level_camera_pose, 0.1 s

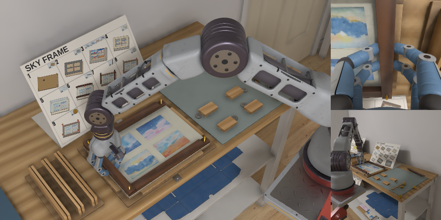R -175 1076 811, 0 100 0, -76 0 -64, 20, tips 19 -16 146, 18 19 146, -18 19 146, -18 -17 146. Base. Camera 1919, 0 72 70, 100 0 0
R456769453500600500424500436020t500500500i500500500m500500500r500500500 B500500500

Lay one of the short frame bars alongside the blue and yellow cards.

R456770453500600500424500436005t500522489i500467483m500469484r500530485
